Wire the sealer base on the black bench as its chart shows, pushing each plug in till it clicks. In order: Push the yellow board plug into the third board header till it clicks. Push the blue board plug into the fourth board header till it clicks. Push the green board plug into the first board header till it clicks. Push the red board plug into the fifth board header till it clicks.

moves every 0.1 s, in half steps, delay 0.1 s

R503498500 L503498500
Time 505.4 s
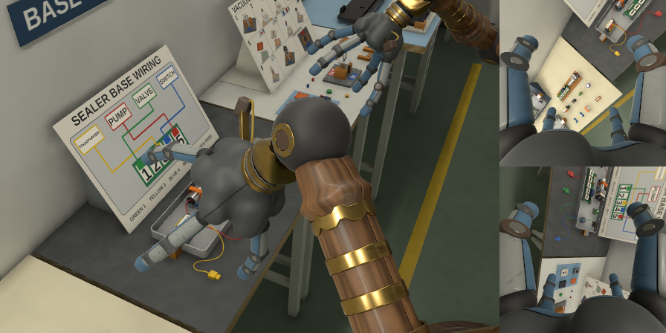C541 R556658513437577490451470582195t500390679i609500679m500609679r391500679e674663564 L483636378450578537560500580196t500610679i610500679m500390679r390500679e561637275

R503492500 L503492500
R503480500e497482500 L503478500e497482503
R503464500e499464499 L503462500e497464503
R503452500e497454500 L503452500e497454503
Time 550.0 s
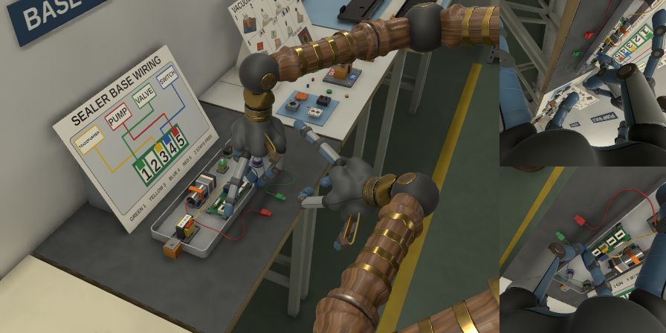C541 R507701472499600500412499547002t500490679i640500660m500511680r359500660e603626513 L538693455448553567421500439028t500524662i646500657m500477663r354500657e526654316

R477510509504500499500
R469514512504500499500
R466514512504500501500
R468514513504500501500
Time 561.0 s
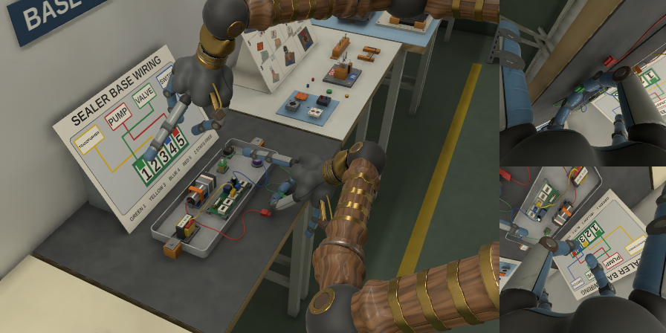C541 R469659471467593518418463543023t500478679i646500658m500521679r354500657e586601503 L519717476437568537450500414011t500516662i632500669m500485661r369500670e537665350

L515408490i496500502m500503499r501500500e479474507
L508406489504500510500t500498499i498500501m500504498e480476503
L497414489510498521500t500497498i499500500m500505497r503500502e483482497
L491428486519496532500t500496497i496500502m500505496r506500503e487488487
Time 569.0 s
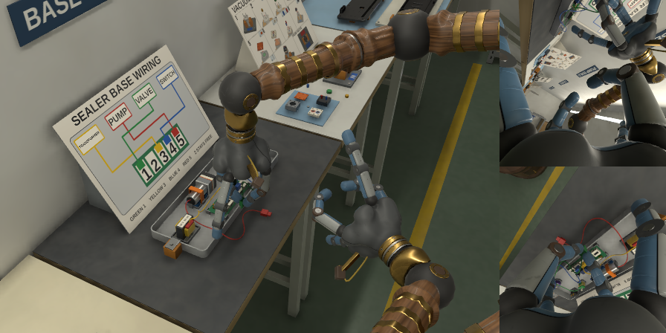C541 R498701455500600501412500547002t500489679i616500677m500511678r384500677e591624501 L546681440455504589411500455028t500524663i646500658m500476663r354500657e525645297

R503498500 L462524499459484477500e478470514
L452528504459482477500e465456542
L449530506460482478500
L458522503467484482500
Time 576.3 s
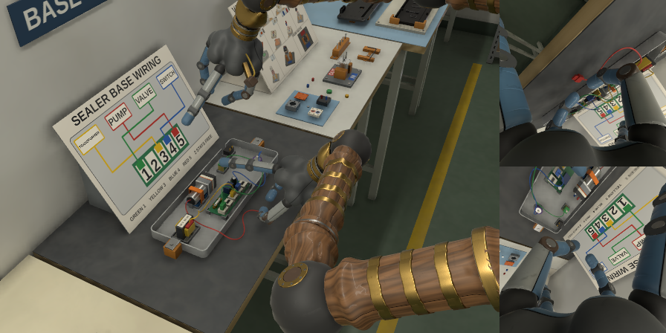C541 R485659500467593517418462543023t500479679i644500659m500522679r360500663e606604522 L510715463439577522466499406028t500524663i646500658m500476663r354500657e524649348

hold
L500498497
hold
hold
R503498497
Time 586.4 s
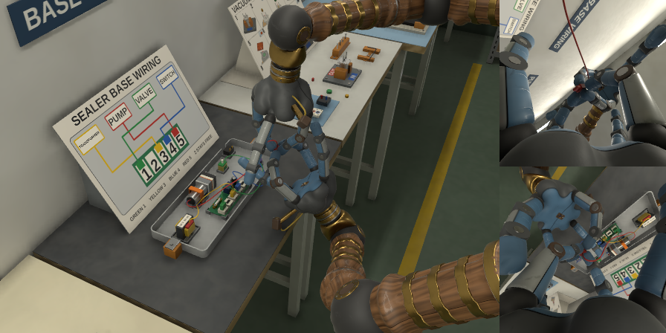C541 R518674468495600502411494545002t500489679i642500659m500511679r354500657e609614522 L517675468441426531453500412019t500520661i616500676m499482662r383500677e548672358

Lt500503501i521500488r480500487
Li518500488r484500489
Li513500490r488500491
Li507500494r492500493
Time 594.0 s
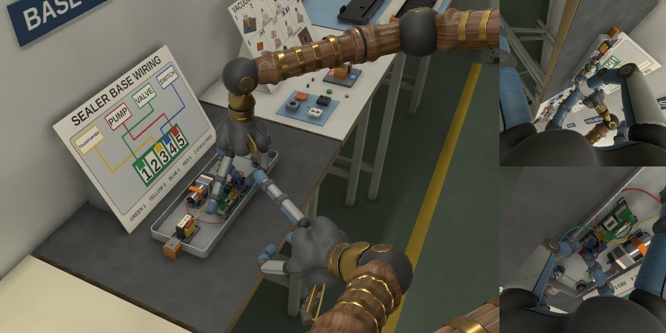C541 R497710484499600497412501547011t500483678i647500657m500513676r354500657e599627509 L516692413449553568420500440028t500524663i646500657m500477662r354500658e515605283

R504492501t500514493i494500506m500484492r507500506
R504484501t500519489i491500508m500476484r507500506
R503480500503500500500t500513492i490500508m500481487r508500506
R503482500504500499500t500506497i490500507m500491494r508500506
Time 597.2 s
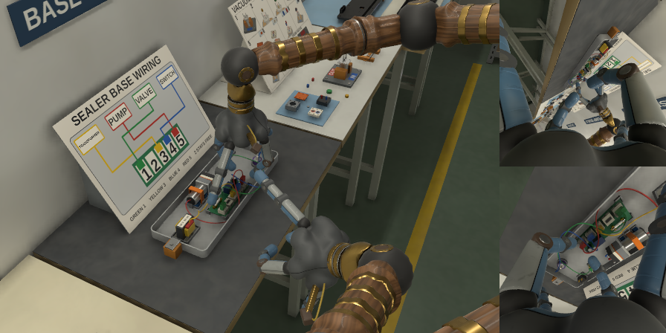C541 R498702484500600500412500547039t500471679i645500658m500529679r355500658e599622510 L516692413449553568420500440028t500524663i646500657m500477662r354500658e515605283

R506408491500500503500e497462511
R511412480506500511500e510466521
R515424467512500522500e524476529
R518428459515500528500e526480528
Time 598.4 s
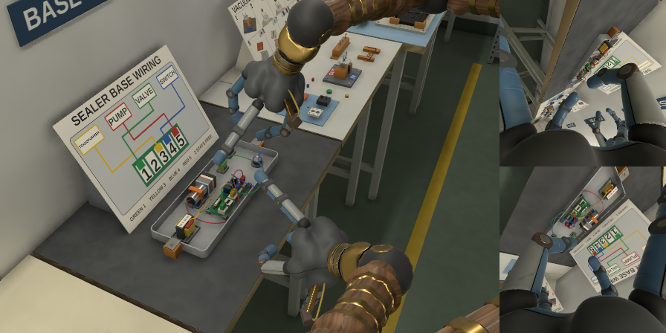C541 R503659467463591519420458543040t500470679i645500658m500530679r354500658e607607522 L516692413449553568420500440028t500524663i646500657m500477662r354500658e515605283

hold
hold
R499518513496500493500t500505500m500495500e499502499
R496540527490500485500t500511500m500489500
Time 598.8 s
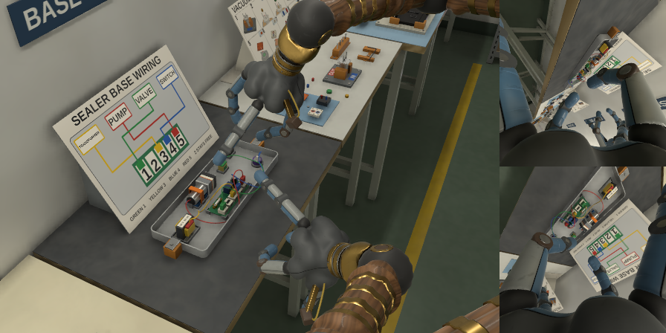C541 R503660467463591520420458542040t500470679i645500658m500530679r354500658e606607522 L516692413449553568420500440028t500524663i646500657m500477662r354500658e515605283

R489562540484500479500t500502499m500496499
R485576550481500473500t500509496i496500503m500487494r502500502
R485582553480500469500t500503500i501500499m500497500r500500499e481530476
R487582551481500471500t500502502i501500499e473522471
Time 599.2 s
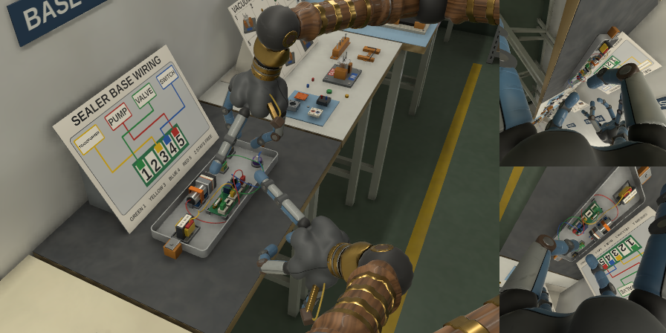C541 R500675476481598508414480546020t500479677i643500660m500519676r355500659e606612520 L516692413449553568420500440028t500524663i646500657m500477662r354500658e515605283

R491580541484500476500t500500502m500501503
R493576530488500483500t500504498i500500501m500494497r497500497
R497570517494500492500t500513493i494500505m500482490r499500499
R500562508t500503499i499500500m500496498r495500496
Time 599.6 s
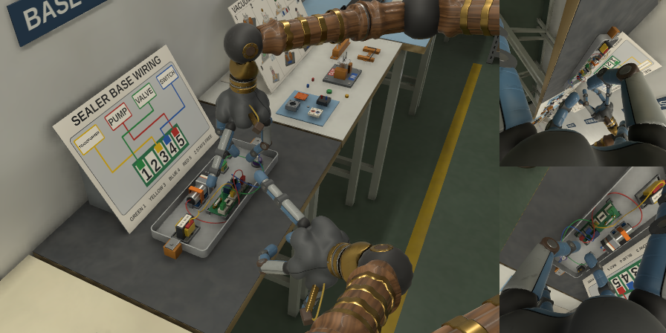C541 R498693484499600497412500547014t500483677i646500658m500516677r359500662e600618514 L516692413449553568420500440028t500524663i646500657m500477662r354500658e515605283

R503556503t500506497i498500502m500491495r498500498e494524486
R504550501t500508495i499500501m500488492r501500501e497520489
R503538500t500494503i507500494m500509505r495500496e497518489
R503528500t500497502i504500496m500504503r496500496
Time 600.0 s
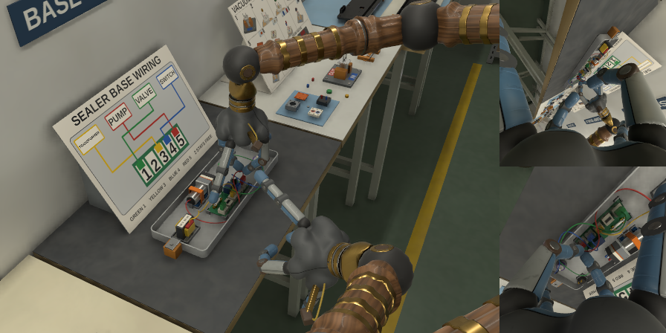C541 R498705484499600497412501547000t500491673i640500663m500505670r361500664e600623511 L516692413449553568420500440028t500524663i646500657m500477662r354500658e515605283

R503518500t500491505i505500495m500513507r494500494
R503508500t500496503i503500497m500507504r495500496
R503502500r495500496
R504502501t500499501
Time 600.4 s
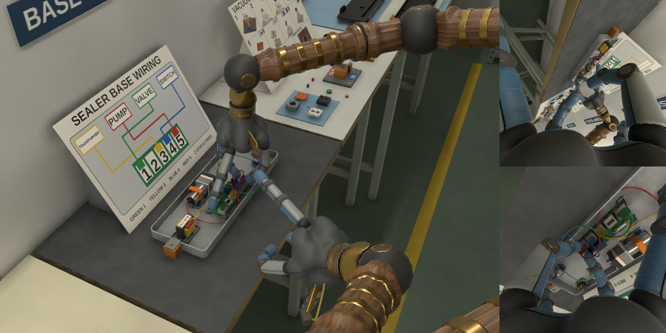C541 R498709484499600497412500547015t500482679i645500658m500517678r359500662e600626510 L516692413449553568420500440028t500524663i646500657m500477662r354500658e515605283

Rr496500496
Rr498500498
hold
hold
Rt500505500m500495500
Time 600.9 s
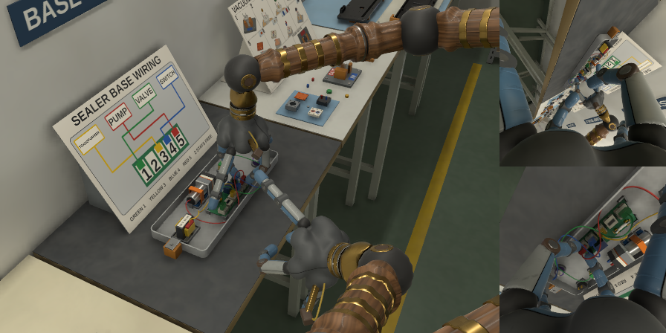C541 R498709484498600497412500547017t500482679i646500657m500518679r354500657e600626510 L516692413449553568420500440028t500524663i646500657m500477662r354500658e515605283

hold
Rt500505500m500495500
Rt500506500m500494500
Rm500495500
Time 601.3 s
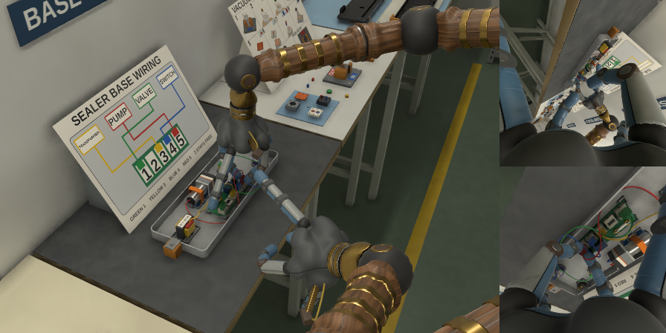C541 R498709484498600497412500547008t500487679i646500657m500514679r354500657e600626510 L516692413449553568420500440028t500524663i646500657m500477662r354500658e515605283

Rt500505498i499500501m500494497r501500501
Rt500514492i494500505m500481488r506500505
Rt500521487i493500506m500470480r507500506
Rt500523486i492500506m500468478r508500506
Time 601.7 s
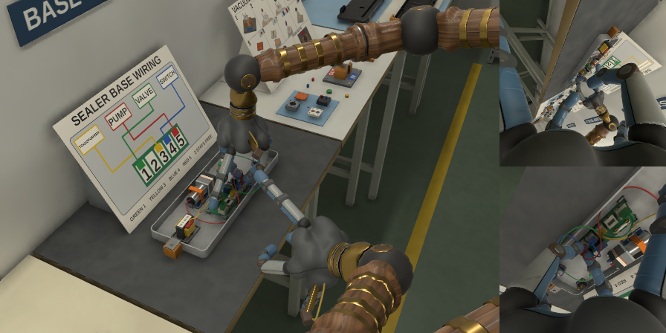C541 R498709484498600497412500547003t500489679i643500660m500512679r357500660e600626510 L516692413449553568420500440028t500524663i646500657m500477662r354500658e515605283

Rt500522486i492500506m500468478r508500506
Ri492500506r508500506
Ri492500505r508500505
Ri492500505r508500505
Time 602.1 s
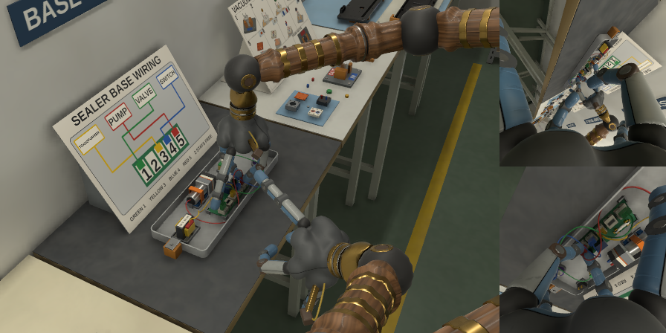C541 R498709484499600497412500547002t500490679i634500667m500512680r366500667e600626510 L516692413449553568420500440028t500524663i646500657m500477662r354500658e515605283

Ri492500505r508500505
Ri492500505r508500505
Ri491500505r509500505
Ri491500504r508500504
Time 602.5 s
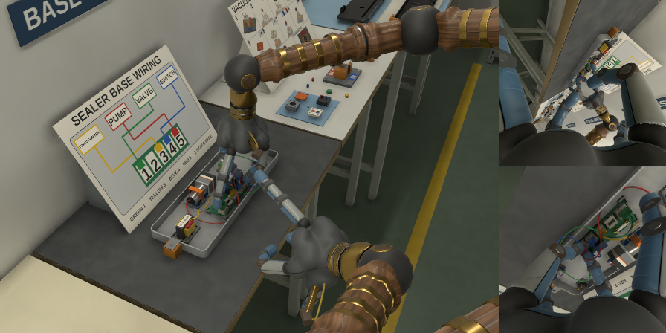C541 R498709484499600497412500547002t500490679i624500673m500512680r376500673e600626510 L516692413449553568420500440028t500524663i646500657m500477662r354500658e515605283

hold
Ri496500502r505500502
hold
R503494500
R503492500
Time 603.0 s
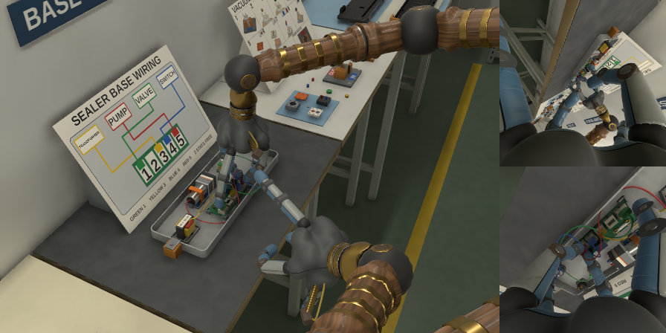C541 R498709484499600497412500547002t500490679i617500676m500512680r383500677e600626510 L516692413449553568420500440028t500524663i646500657m500477662r354500658e515605283

R503488500
R503490500
hold
hold
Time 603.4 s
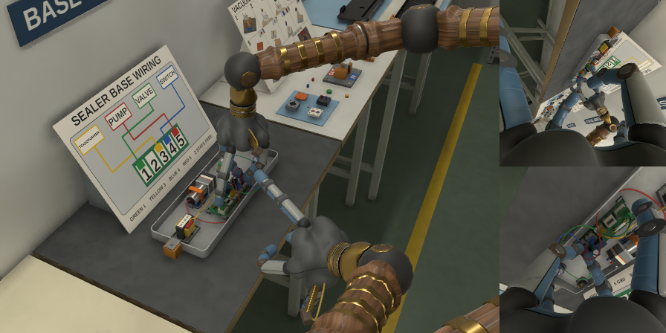C541 R498708484498600497412500547002t500490679i616500677m500512680r384500677e600625510 L516692413449553568420500440028t500524663i646500657m500477662r354500658e515605283

Ri504500497r495500497
Ri506500496r493500496
Ri508500496r492500495
Ri509500495r491500495
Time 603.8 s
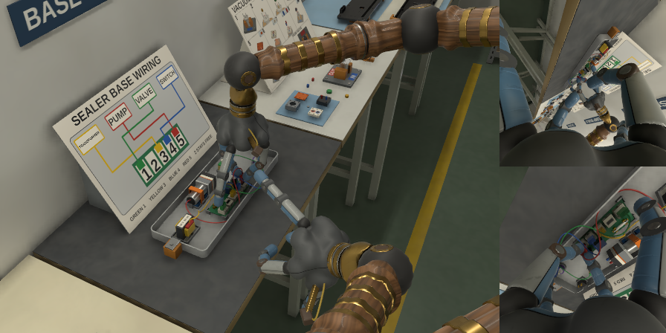C541 R498708484498600497412500547002t500490679i620500674m500512680r380500674e600625510 L516692413449553568420500440028t500524663i646500657m500477662r354500658e515605283

Ri509500495r491500495
Rr491500494
Ri506500495r493500495
Ri506500496r494500495
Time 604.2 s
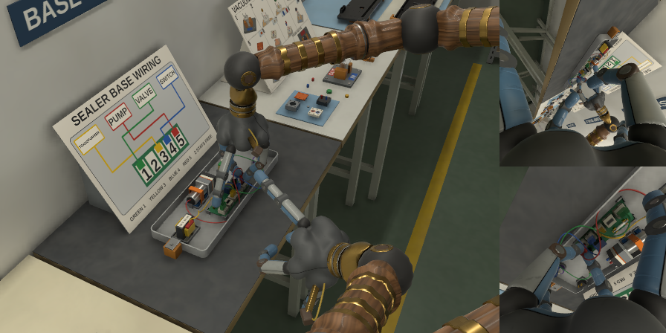C541 R498708484498600497412500547002t500490679i629500669m500512680r369500668e600625510 L516692413449553568420500440028t500524663i646500657m500477662r354500658e515605283

Ri506500495r493500495
hold
hold
R501498499507500496500
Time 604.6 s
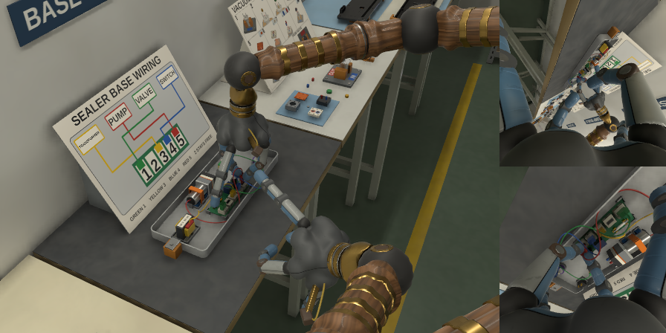C541 R498708484498600497412500547002t500490679i635500664m500512680r362500663e600625510 L516692413449553568420500440028t500524663i646500657m500477662r354500658e515605283

R500498494515500493500
R500500494
R501500499504500499500
R504502501
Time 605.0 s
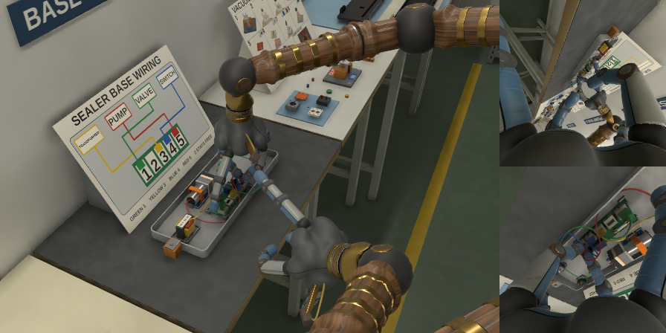C541 R498708484502600504412500547002t500490679i636500664m500512680r362500662e597624508 L516692413449553568420500440028t500524663i646500657m500477662r354500658e515605283

R504504501
R503504500
R503504500
R503508500
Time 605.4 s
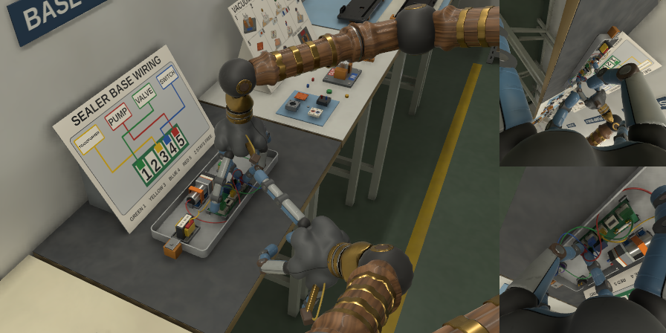C541 R498709484502600504412500547002t500490679i636500664m500512680r362500662e597624507 L516692413449553568420500440028t500524663i646500657m500477662r354500658e515605283

R503510500
R503512500
R503516500
R503520500
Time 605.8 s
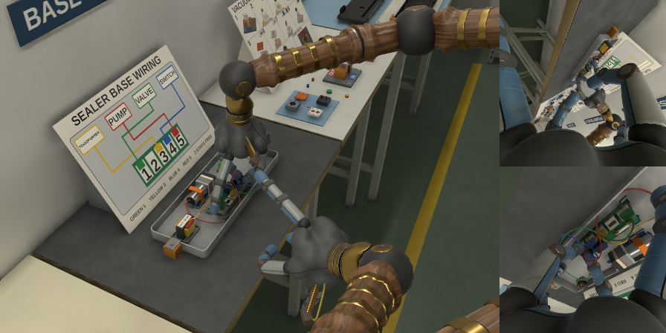C541 R498710484502600504412500547002t500490679i636500664m500512679r362500662e597625507 L517692413449553568420500440028t500524663i646500657m500477662r354500658e515605283

R504522501
Ri504500497r498500498
R503516503
hold
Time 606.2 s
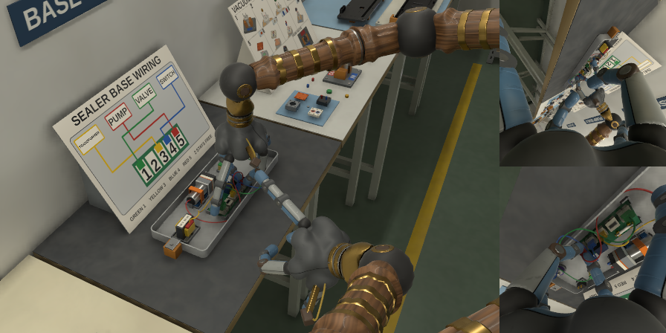C541 R498711483501600505412499547002t500489680i637500663m500510679r361500662e597626506 L517692413449553568420500440028t500524663i646500657m500477662r354500658e515605283

hold
R503508503t500516490e493496496
R503500503m500481488
R503498503
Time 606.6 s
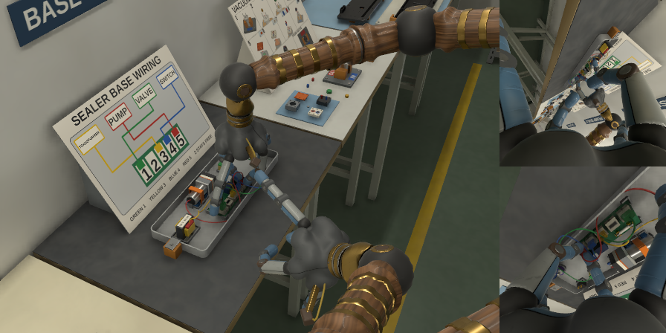C541 R498711484502600505412499547002t500488680i639500661m500510679r360500661e597625507 L516693413449553568420500440028t500524663i646500657m500477662r354500658e515605283

R504494501
hold
hold
R501496501t500499499i503500499m500502500r497500499
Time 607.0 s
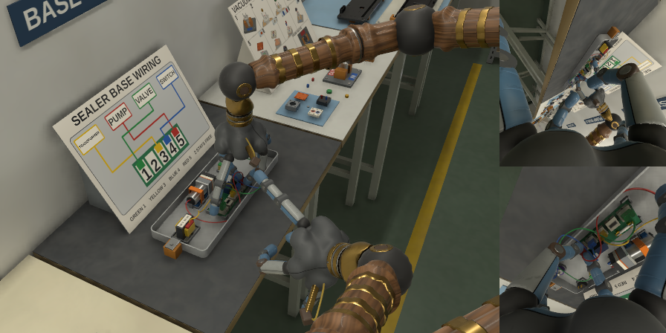C541 R498711484502600504412500547003t500488680i639500661m500511679r360500661e597624507 L516692413449553568420500440028t500524663i646500657m500477662r354500658e515605283

Rt500494499m500507500
Rt500494498m500508500r498500500
R503498500t500495498i502500499m500509500r498500499
Rt500499500i503500498r498500498
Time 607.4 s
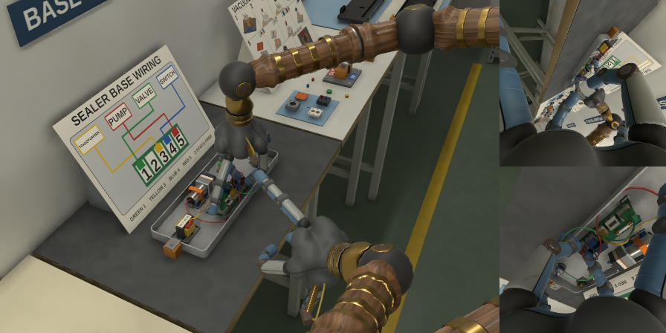C541 R498710484502600504412500547012t500483678i643500660m500514677r356500659e597624507 L516692413449553568420500440028t500524663i646500657m500477662r354500658e515605283

Rm500507502r498500498
Rt500502501
Rm500505503
Rm500505504
hold
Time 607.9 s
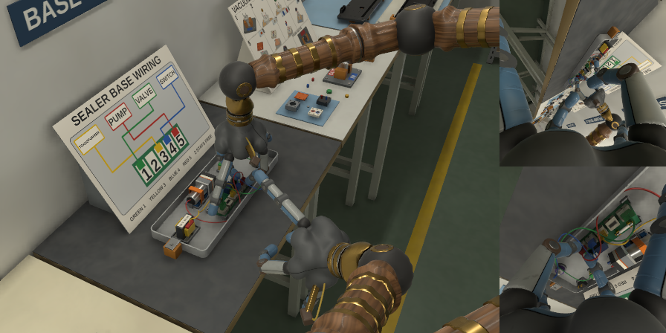C541 R498710484502600504412500547014t500483679i646500658m500517677r354500657e597624507 L516692413449553568420500440028t500524663i646500657m500477662r354500658e515605283

R501500501m500505504
R501494501
R503488503m500506504
R503484503494500503500
R504482501490498504500m500502502
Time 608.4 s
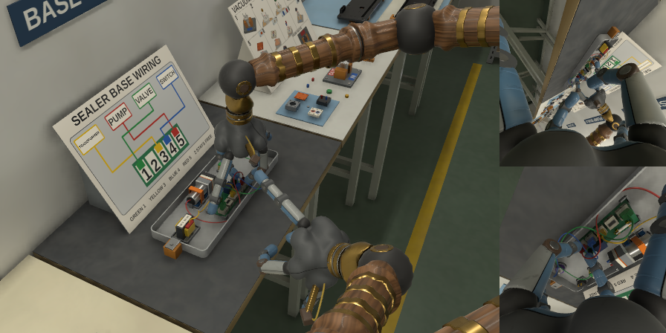C541 R498709484502600504412500547016t500483679i646500658m500519680r354500657e597624507 L516692413449553568420500440028t500524663i646500657m500477662r354500658e515605283

Rm500497498
Rm500495498
Rm500496498
hold
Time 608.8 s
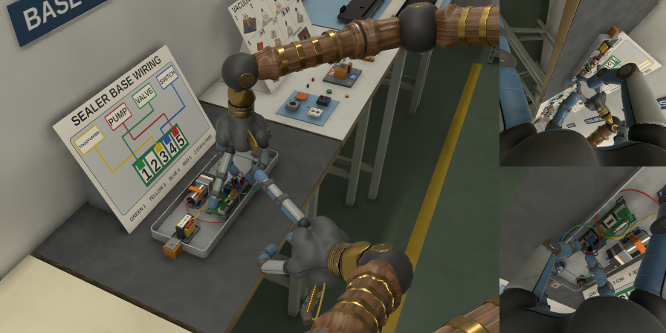C541 R498707484500600500411500546016t500483679i646500658m500519680r354500657e599624509 L516692413449553568420500440028t500524663i646500657m500477662r354500658e515605283

Rt500499500m500499499
R501488501t500494500m500505499
R501476501t500488500m500511500
R504460501t500489500m500512500
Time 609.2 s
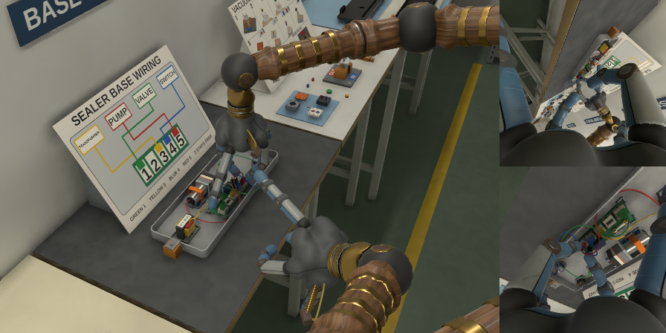C541 R497706484500600500411500546016t500482679i646500658m500518679r354500657e598624509 L516692413449553568420500440028t500524663i646500657m500477662r354500658e515605283

R506446500e494474506
R504426499t500497500e494462509
R504410496e492454509
R508410486503500508500
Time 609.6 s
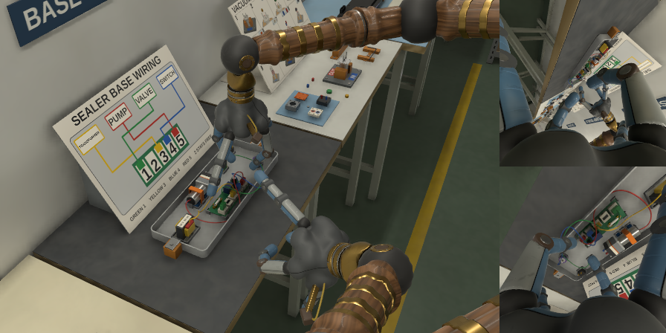C541 R498694484500600500411500546038t500471679i646500658m500529679r354500657e599618512 L516692413449553568420500440028t500524663i646500657m500477662r354500658e515605283

R514416472509500520500
R518426462515500525500
R519430454515500528500e523476525
R519432452516500529500
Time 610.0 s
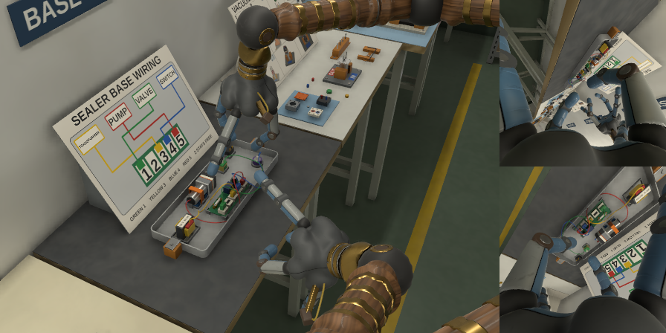C541 R499676478487599507412485546040t500470679i646500658m500530679r354500657e603611518 L516692413449553568420500440028t500524663i646500657m500477662r354500658e515605282

R521432453516500529500
R518446462512500522500
R511464474507500515500
R505480486504500510500
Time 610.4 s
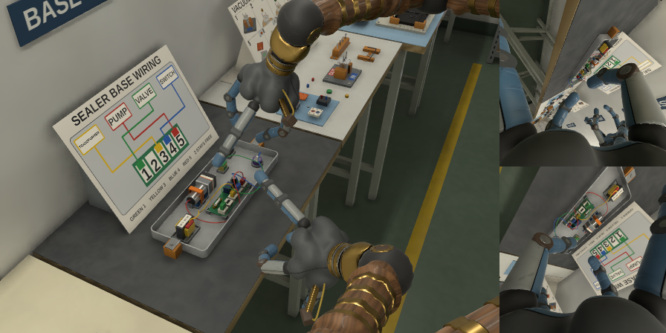C541 R502662469466592518418462543040t500470679i646500658m500530679r354500657e607606522 L516692413449553568420500440028t500524663i646500657m500477662r354500658e515605283

R504492496
hold
hold
hold
